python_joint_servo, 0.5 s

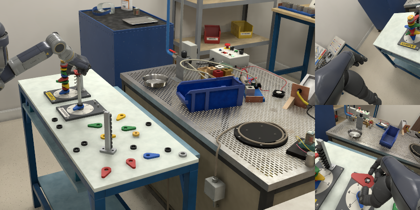R joints -18 53 67 97 -34 -73 11, 546 -432 184, 37 17 -92, 42 -91 0, 19, tips 17 23 106, 17 70 108, 6 44 66, -10 42 59, -21 41 53. L joints 7 105 -81 89 -112 94 -100, 492 -50 342, 0 0 -100, -100 0 0, 96, tips 15 12 123, 21 -106 124, 4 -106 125, -13 -107 122, -28 -104 102. Torso joints 648. Base. Camera -1335 -691 886, 91 -5 -41, -5 -100 2
right.servo_j([-0.322, 0.924, 1.174, 1.690, -0.597, -1.273, 0.191])
right.gripper.move(0.019)
right.move_thumb(0.017, 0.023, 0.106)
right.move_index(0.017, 0.070, 0.108)
right.move_middle(0.006, 0.044, 0.066)
right.move_ring(-0.010, 0.042, 0.059)
right.move_little(-0.021, 0.041, 0.053)
left.servo_j([0.116, 1.838, -1.410, 1.550, -1.949, 1.645, -1.741])
left.gripper.move(0.096)
left.move_thumb(0.015, 0.012, 0.123)
left.move_index(0.021, -0.106, 0.124)
left.move_middle(0.004, -0.106, 0.125)
left.move_ring(-0.013, -0.107, 0.122)
left.move_little(-0.028, -0.104, 0.102)
torso.move(0.648)
base.move(0.000, 0.000, 0.000)

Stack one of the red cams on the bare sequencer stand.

right.servo_j([-0.341, 0.862, 1.212, 1.664, -0.548, -1.210, 0.209])
right.gripper.move(0.015)
right.move_thumb(0.017, 0.025, 0.105)
right.move_index(0.018, 0.066, 0.107)
right.move_ring(-0.010, 0.041, 0.059)
